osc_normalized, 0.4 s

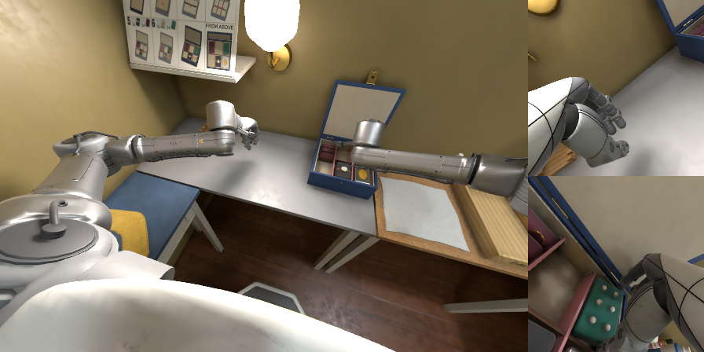R 756 -238 89, 8 -40 -91, 99 -10 13, 56, tips 11 2 134, 17 100 136, 7 48 67, -11 47 60. L 633 222 133, 10 -1 -99, -99 12 -10, 17, tips 16 -34 134, 26 -67 136, 7 -67 135, -11 -43 71. Base. Camera 129 22 603, 60 17 -78, 28 -96 0

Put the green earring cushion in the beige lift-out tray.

[0.000, 0.000, 0.000, 0.000, 0.000, 0.000, -0.12, -0.010, -0.084, -0.008, 0.000, 0.077, -0.006, 0.000, 0.000, 0.000, 0.000, 0.000, 0.000, 0.000, 0.000, 0.000, 0.000, 0.000, 0.000, 0.67, 0.000, 0.000, 0.000, 0.000, 0.000, 0.000, 0.000, 0.000, 0.000, 0.000, 0.000, 0.000, 0.000, 0.000, 0.000]
